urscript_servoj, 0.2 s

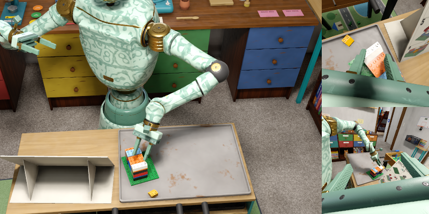R joints 56 42 -18 117 -78 80 -79, 416 -114 475, -7 99 -11, 91 11 39, 110. L joints 92 81 -112 124 46 -51 -98, 479 363 141, 63 -3 -77, -4 -100 0, 42. Torso joints 282. Base. Camera 1378 903 1490, -63 -31 -71, -47 88 2
servoj([0.9785, 0.7282, -0.3091, 2.0377, -1.3692, 1.3969, -1.3853]) # right
rq_move(0) # right
servoj([1.6121, 1.4203, -1.9559, 2.1690, 0.7964, -0.8913, -1.7101]) # left
rq_move(158) # left
set_torso([0.282])
set_base([0.000, 0.000, 0.0000])

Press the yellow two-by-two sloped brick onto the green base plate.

servoj([1.6261, 1.3659, -1.9309, 2.1135, 0.9146, -1.0283, -1.5877]) # left
